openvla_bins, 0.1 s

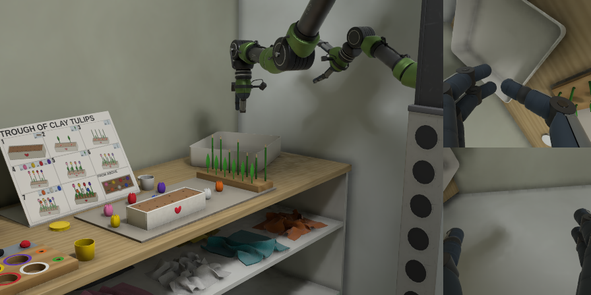R 354 -328 2207, -60 -7 80, -8 -99 -14, 126, tips 0 -75 146, 12 74 147, -12 74 147. L 73 -131 2159, -3 74 68, 6 68 -73, 9, tips 0 -9 135, 12 -38 147, -12 -32 147. Base. Camera 611, 0 -97 -23

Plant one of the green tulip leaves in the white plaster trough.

128 128 128 128 128 128 255 128 128 128 128 128 128 128 128 128 128 131 123 128 128 128 17 128 128 128 128 128 128 128 128 128 128 128 128
